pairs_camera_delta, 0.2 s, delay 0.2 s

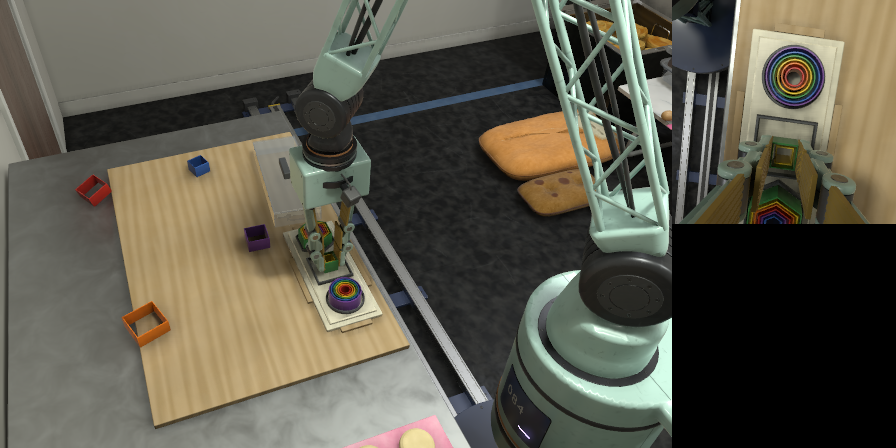R -13 58 1194, -1 73 69, -93 24 -26, 27. Base. Camera 925, 1 -73 -68

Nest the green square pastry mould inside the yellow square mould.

position x=+1 y=+3 z=+3 rotation rx=+0.1 ry=-0.1 rz=+0.1 grip=-8 | base forward=+0 left=+0 turn_left=+0.0
